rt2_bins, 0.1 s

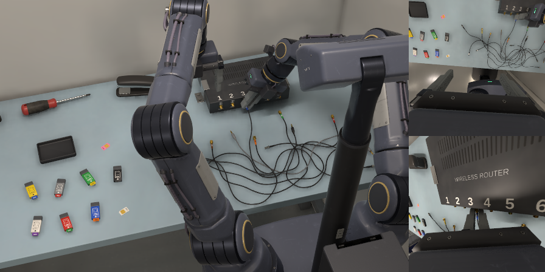R 603 -21 35, 10 49 -87, 0 -87 -49, 7. L 392 183 347, 0 0 -100, 0 -100 0, 110. Camera -687 410 1446, 64 -15 -75, -24 -97 -1

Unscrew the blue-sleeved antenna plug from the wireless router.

0 128 128 128 122 128 128 254 128 128 128 128 128 128 0
